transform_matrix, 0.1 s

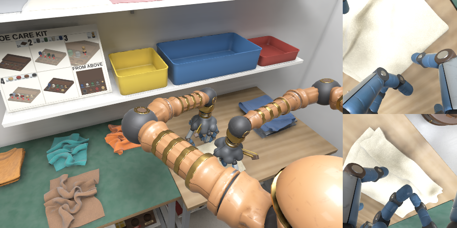R 544 56 87, 17 0 -99, 0 100 0, 74, tips 0 -47 179, 139 0 161, 0 47 179, 18 0 145. L 701 83 88, -1 0 -100, 0 100 0, 74, tips 0 47 179, -21 0 142, 0 -47 178, -140 0 161. Base. Camera 19 506 920, 72 -27 -64, -35 -94 1
right matrix: -0.985 0.002 0.171 0.544 0.001 1.000 -0.003 0.056 -0.171 -0.003 -0.985 0.087; gripper: 0.074; thumb: 0.000 -0.047 0.179; index: 0.139 0.000 0.161; middle: 0.000 0.047 0.179; ring: 0.018 0.000 0.145
left matrix: -1.000 0.002 -0.008 0.701 0.002 1.000 -0.002 0.083 0.008 -0.002 -1.000 0.088; gripper: 0.074; thumb: 0.000 0.047 0.179; index: -0.021 0.000 0.142; middle: 0.000 -0.047 0.178; ring: -0.140 0.000 0.161
base: 0.000 0.000 0.000

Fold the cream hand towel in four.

right matrix: -0.985 0.002 0.174 0.545 0.002 1.000 0.001 0.071 -0.174 0.001 -0.985 0.082; gripper: 0.075; middle: 0.000 0.048 0.179; ring: 0.020 0.000 0.143
left matrix: -0.999 0.001 -0.034 0.704 0.001 1.000 -0.005 0.074 0.034 -0.005 -0.999 0.081; index: -0.020 0.000 0.143; middle: 0.000 -0.047 0.179; ring: -0.139 0.000 0.161
